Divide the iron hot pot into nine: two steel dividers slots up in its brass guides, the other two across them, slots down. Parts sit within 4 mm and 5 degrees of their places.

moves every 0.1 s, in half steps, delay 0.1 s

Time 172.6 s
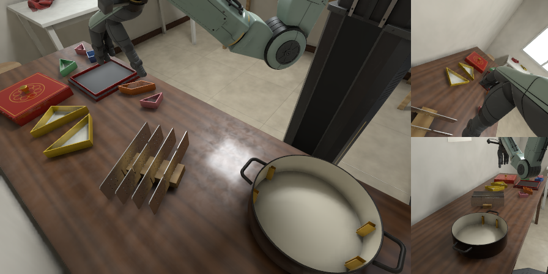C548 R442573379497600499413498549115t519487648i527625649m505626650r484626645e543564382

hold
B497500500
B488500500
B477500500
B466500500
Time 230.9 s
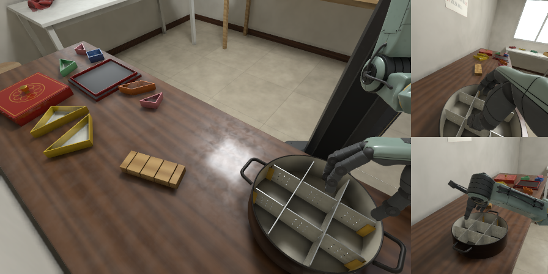C548 R570602300463588469421487559070t519512648i527600650m505601649r483601645e622588383

done
